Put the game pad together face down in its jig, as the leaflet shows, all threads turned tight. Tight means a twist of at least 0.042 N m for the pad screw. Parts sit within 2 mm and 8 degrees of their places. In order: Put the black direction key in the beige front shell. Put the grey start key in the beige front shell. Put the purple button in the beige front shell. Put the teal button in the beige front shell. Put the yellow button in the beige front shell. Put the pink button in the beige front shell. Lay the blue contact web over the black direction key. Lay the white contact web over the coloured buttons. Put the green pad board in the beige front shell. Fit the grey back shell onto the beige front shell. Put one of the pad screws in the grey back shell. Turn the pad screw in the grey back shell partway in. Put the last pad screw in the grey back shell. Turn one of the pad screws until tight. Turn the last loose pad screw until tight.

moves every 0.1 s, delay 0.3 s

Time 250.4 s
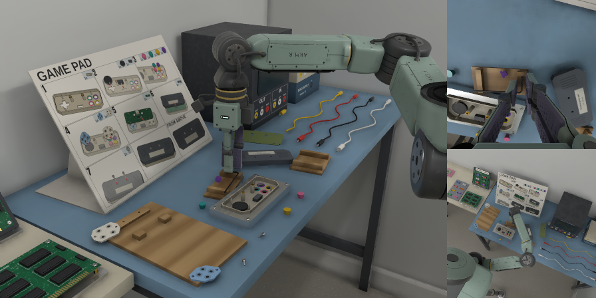C524 R505609482500600500524500597021e594556493

R495499493500464500500
R496500494500464500500
R496500494500464499500
R496499494500464499500
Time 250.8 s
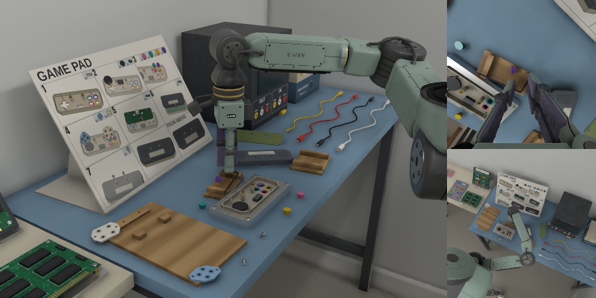C524 R503608479500600500468500595023e591559494

R495499494500464500500
R496500494500464500500
R496500494500464500500e497498500
R496499494500464500500e496488498
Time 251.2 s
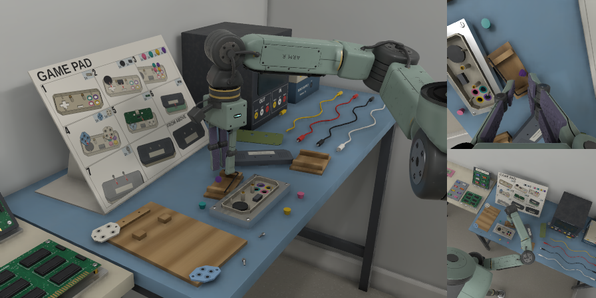C524 R501608477501600500430500571023e588561494

R496499494500464500500
R496501494500466500500
R497506496500474500500
R499510498500484500500
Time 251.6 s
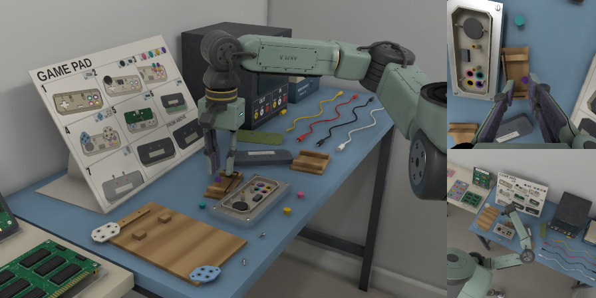C524 R500608475500600501404500527023e587559494

R500513499
R500512500500498500500
R500507500
hold
